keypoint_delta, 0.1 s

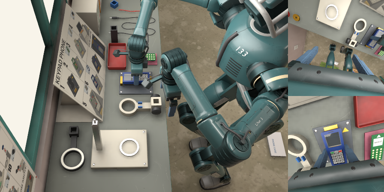R 5 1130 874, 0 100 0, -3 0 100, 52. L 113 939 632, 0 100 0, -18 0 98, 110. Base. Camera 1177, 3 82 56, 100 -3 0

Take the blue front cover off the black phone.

R500491500499500512499500492 L500500500 B500500500
